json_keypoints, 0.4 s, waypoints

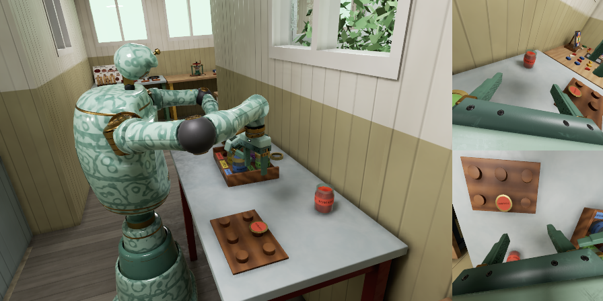R 471 -251 208, 0 1 -100, -42 91 1, 78. L 520 -62 171, 69 -64 -34, -68 -74 0, 100. Base. Camera 250 -1121 662, 13 91 -40, 98 -16 -6
{"right": {"points": [471.0, -251.5, 328.4, 491.3, -295.4, 208.1, 450.5, -206.4, 208.6]}, "left": {"points": [437.0, 14.3, 211.7, 479.0, -106.4, 170.7, 560.6, -18.0, 170.4]}, "base": [0.0, 0.0, 0.000]}

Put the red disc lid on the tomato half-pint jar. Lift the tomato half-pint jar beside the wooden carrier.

{"right": {"points": [470.5, -251.7, 328.5, 490.8, -295.6, 208.2, 450.0, -206.5, 208.8]}, "left": {"points": [436.6, 14.2, 211.9, 478.6, -106.5, 170.9, 560.2, -18.1, 170.6]}, "base": [17.3, -49.9, -0.224]}
